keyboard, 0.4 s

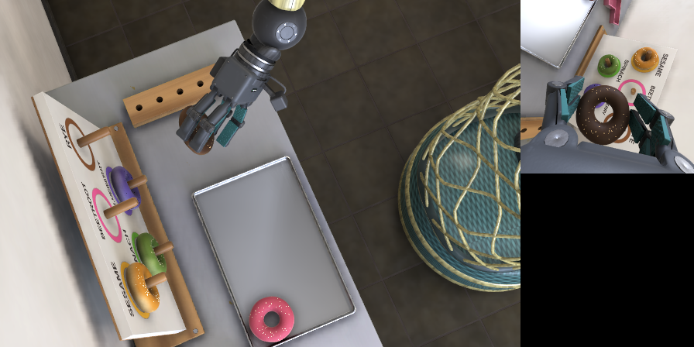R -92 1178 371, -54 54 -65, -43 -83 -35, 82. Camera 1428, 0 97 25, 100 0 0

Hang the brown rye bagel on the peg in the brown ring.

> a54 r5 w26 i4 q10 j13 x1
